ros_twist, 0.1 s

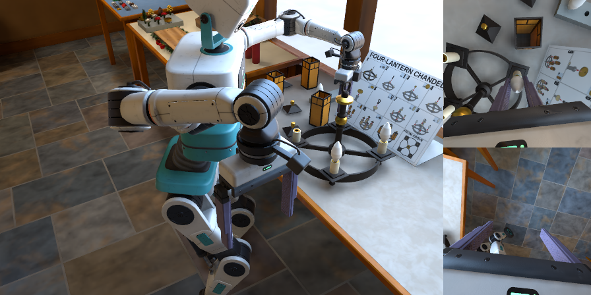R 234 -619 1145, 0 0 -100, -77 -64 0, 128. L 506 220 916, 0 0 -100, 50 87 0, 33. Base. Camera 264 -1138 1701, -14 80 -59, 99 13 -5

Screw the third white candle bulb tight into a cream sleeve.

right_twist: {linear: {x: 0.000, y: 0.000, z: 0.000}, angular: {x: 0.00, y: 0.00, z: 0.00}}
right_gripper: {position: 0.128}
left_twist: {linear: {x: 0.000, y: 0.000, z: 0.000}, angular: {x: 0.00, y: 0.00, z: -0.10}}
left_gripper: {position: 0.046}
cmd_vel: {linear: {x: 0.000, y: 0.000}, angular: {z: 0.00}}
